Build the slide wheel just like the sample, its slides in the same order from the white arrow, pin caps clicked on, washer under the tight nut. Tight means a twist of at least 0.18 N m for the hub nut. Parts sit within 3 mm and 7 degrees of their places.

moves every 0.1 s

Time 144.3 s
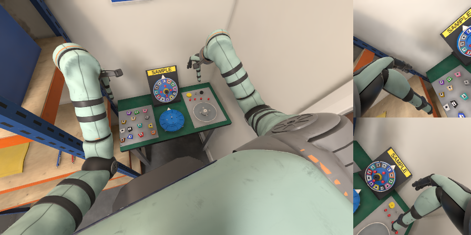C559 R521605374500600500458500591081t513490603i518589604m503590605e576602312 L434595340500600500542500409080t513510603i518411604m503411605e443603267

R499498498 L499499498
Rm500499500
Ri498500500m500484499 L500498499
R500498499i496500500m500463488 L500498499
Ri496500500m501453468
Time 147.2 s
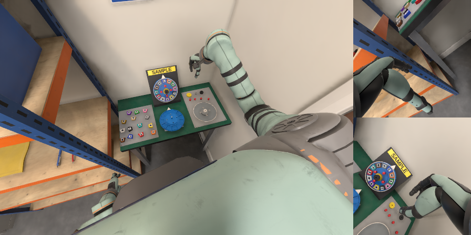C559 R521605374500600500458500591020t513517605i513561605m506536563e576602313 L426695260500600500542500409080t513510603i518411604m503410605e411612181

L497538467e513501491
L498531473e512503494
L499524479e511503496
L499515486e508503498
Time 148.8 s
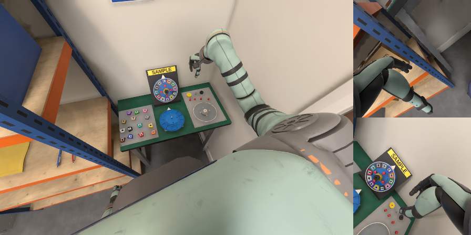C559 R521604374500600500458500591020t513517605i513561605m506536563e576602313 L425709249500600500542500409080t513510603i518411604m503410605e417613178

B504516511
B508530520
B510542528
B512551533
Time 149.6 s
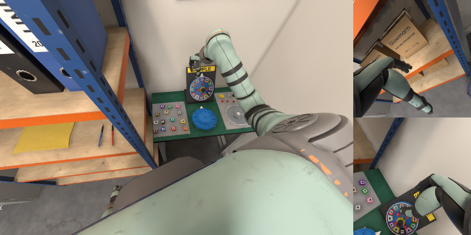C559 R522604374501600500458501591020t513517605i513561605m506536563e579602313 L427710249501600500542500409080t513510603i518411604m503410605e420613178

B504515510
hold
hold
hold
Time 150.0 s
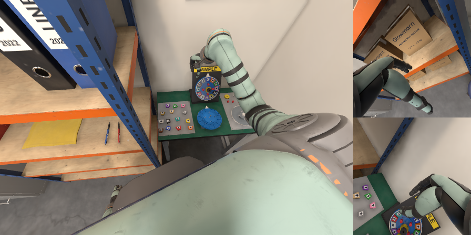C559 R521605374500600500458500591020t513517605i513561605m506536563e576602313 L426709249500600500542500409080t513510603i518411604m503410605e417613178

hold
hold
hold
hold
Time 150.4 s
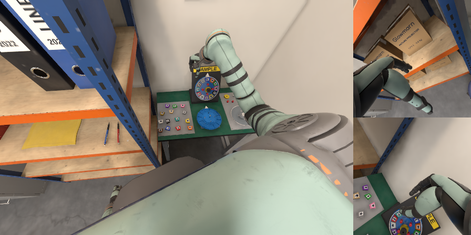C559 R521604374500600500458500591020t513517605i513561605m506536563e576602313 L425709249500600500542500409080t513510603i518411604m503410605e418613178

hold
hold
R501502500e506498502 L501501500e507504497
R500507500e514497505 L500508499e518511493
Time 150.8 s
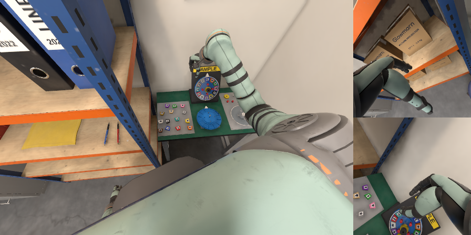C559 R521604374500600500458500591020t513517605i513561605m506536563e577601313 L425709249500600500542500409080t513510603i518411604m503410605e418613178

R499515499e518501507 L500515499e523519491
R500521499e519505507 L500520499e525524493
R501525500e518506506 L500525499500500500500e525526497
R500523500e515506505 L500524499e521524499
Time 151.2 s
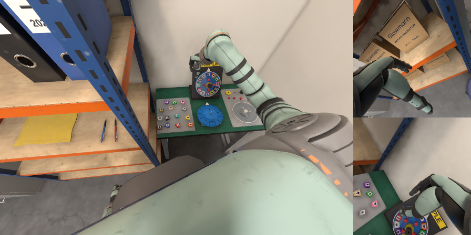C560 R521606373500600500458500591020t513517605i513561605m506536563e586596314 L426710247500600500542499409080t513510603i518411604m503410605e430616174

R500519500e511507506 L500519500e515521499
R499517499e509508506 L500517500e512520499
R499518499e509507506 L501518499e513520500
R500517499e509506506 L500518499e511519500
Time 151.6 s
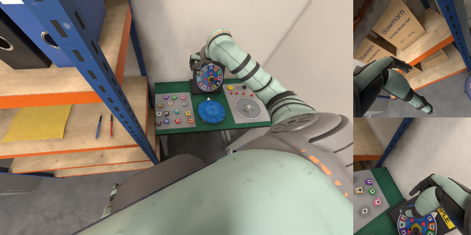C561 R523606370500600500458500591020t513517605i513561605m506536563e592588313 L427710244500600499542499409080t513510603i518411604m503410605e437614171

R500516499e509506506 L500517500e510519500
R500516499e509504507 L500517500e512519501
R500515499e510500508 L499517500e513519501
R500511499e510496509 L499512501e511517499
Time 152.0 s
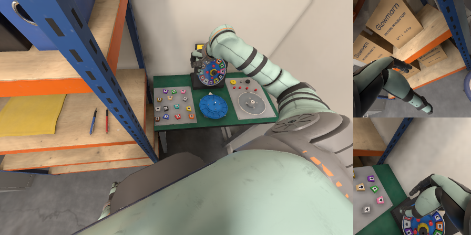C563 R524605366500600500458500591020t513517605i513561605m506536563e598580313 L429709240500600499542499409080t513510603i518411604m503410605e443613168

Re509490507 L500505501e509510499
Le507503500
hold
hold
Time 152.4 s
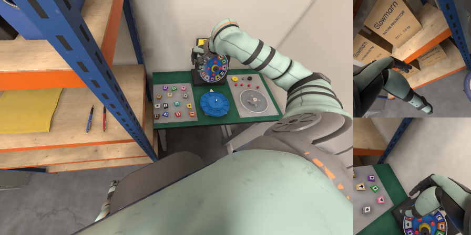C564 R525602365500600500458500591020t513517605i513561605m506536563e601574313 L429707239500600500542499409080t513510603i518411604m503410605e446612166

hold
R499508495500497500500 L499499500
R498517490500493500500
R498521487500485500500
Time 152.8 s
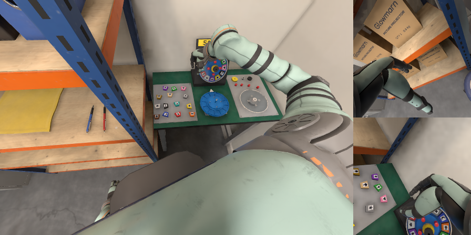C564 R525606363500600500454500589020t513517605i513561605m506536563e602576311 L429707239500600500542500409080t513510603i518411604m503410605e446612166

R498524486500476500500
R498527485500471500500
R497528484500469500500
R497529484500468500500
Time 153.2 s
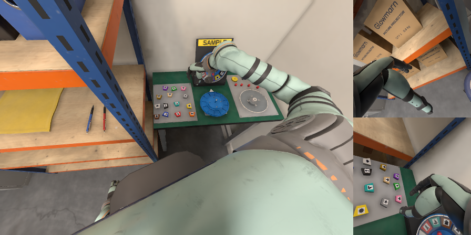C563 R523618357500600500422500562020t513517605i513561605m506536563e604581305 L429707240500600500542500409080t513510603i518411604m503410605e446612166

R497530484500468500500
R497528484500468500500
R497527482500468500500e493514497
R497524481500470500500
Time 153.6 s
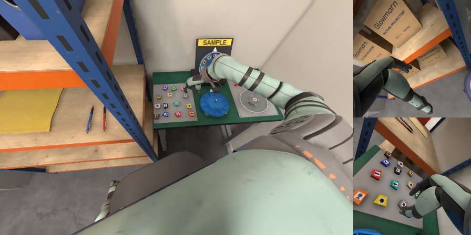C564 R522632349500600500402500517020t513517605i513561605m506536563e603586303 L429707240500600500542500409080t513510603i518411604m503410605e446612166

R497520481500473500500
R497515482500481500500
R497510485500490500500
R498504492500496500500
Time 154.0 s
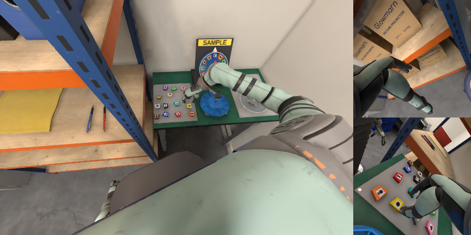C564 R521639342500600500401500488020t513517605i513561605m506536563e601589303 L429707239500600500542500409080t513510603i518411604m503410605e446612166

hold
R500499499
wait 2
R501500499
R501503499
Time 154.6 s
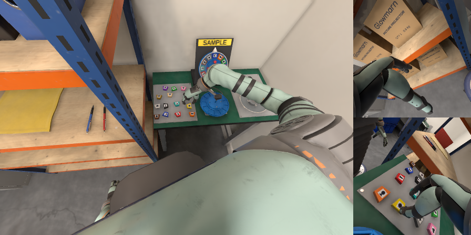C564 R521640341500600500401500487020t513517605i513561605m506536563e601590302 L429707240500600500542500409080t513510603i518411604m503410605e446612166

R501504499
R501504499
R501504499
R500504499
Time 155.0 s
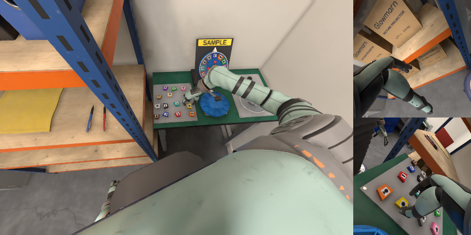C564 R522642341500600500401500487020t513517605i513561605m506536563e600591302 L429707240500600500542500409080t513510603i518411604m503410605e446612166

R500504499501499500500
R500504499
R500504499
R500504499
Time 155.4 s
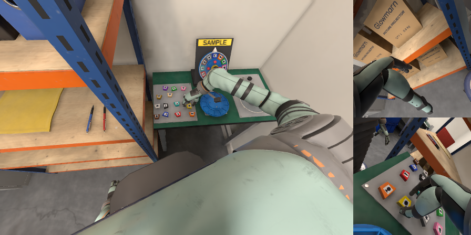C564 R522645341500600500401500486020t513517605i513561605m506536563e600592301 L429707240500600500542500409080t513510603i518411604m503410605e446612166

R500504499
R500504500
R500504500
R500498499
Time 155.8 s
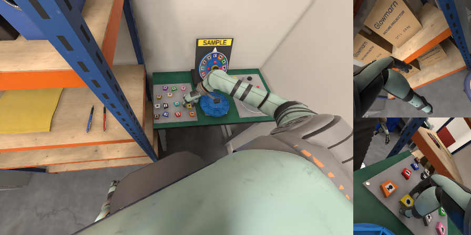C563 R522647341500600500401500486020t513517605i513561605m506536563e599593301 L429707240500600500542500409080t513510603i518411604m503410605e446612166

hold
R499499500
hold
hold
hold
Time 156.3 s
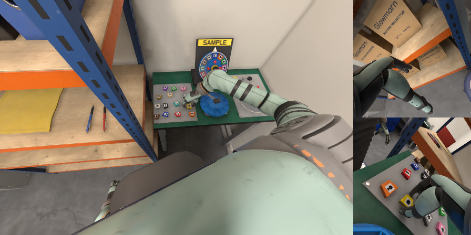C563 R522647341500600500401500486020t513517605i513561605m506536563e599593301 L429707240500600500542500409080t513510603i518411604m503410605e446612166

R500498499
R500497499
hold
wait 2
Rt499506499i500496500
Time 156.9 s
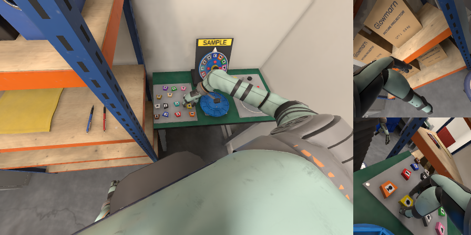C564 R522646341500600500401500486020t513517605i513561605m506536563e599592301 L429707240500600500542500409080t513510603i518411604m503410605e446612166

hold
Rt500506500i500496500
Ri500496500
Rt500503500i500496500
Rt500499500i500499500
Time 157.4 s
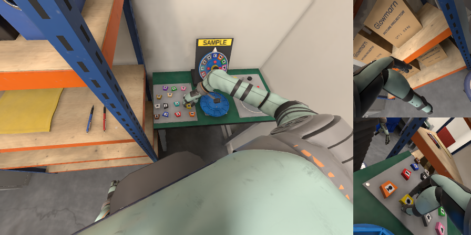C564 R522646341500600500401500486012t513523605i512557605m506536563e599592301 L429707240500600500542500409080t513510603i518411604m503410605e446612166

Rt501504499i501496499m500500499
Rt501508498i501492498m500500497
Rt501511497i501490497
Rm500500497
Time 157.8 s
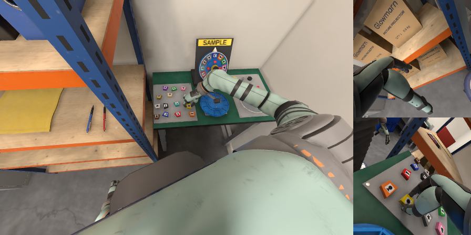C564 R522646341500600500401500486010t513523604i513556605m506537561e599592301 L429707240500600500542500409080t513510603i518411604m503410605e446612166

R500492499500502500500t501511497m500500497
R500481499500505500500
R509474498500512499500i502490498m500500497
R526472494499523499500
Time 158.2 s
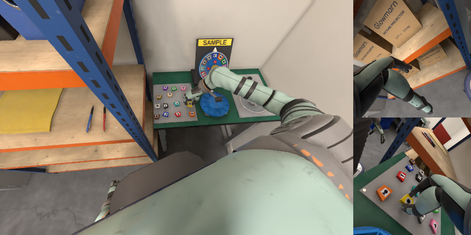C564 R524640341501600500400501496010t513524604i513556605m506537557e604588300 L429707239500600500542499409080t513510603i518411604m503410605e446612166

R541477490500531500500e540473465
R551489487500534501500t500510498m500500498e540476451
R556496486500535501500e535477445
R557499486500535500500e526483442
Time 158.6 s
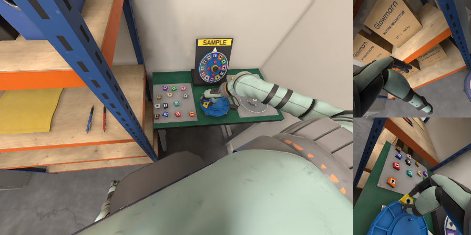C563 R544634336500600500411500545010t512524604i513556605m506537555e620577281 L429707240500600500542500409080t513510603i518411604m503410605e446612166

R552501488500533499500t501510497i501490497m500501498e516493443
R544505490500529499500
R532510493500522499500
R517515496500513499500
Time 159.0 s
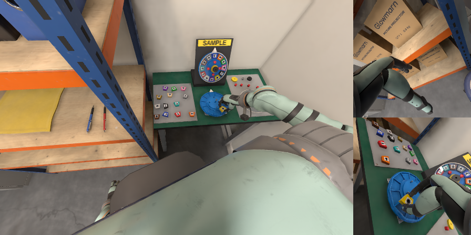C563 R563636332499600500437500578010t512524604i513556605m506538553e624577260 L429707240500600500542500409080t513510603i518411604m503410605e446612167

R506513498500507499500
R501506500
hold
R499499500500500499500
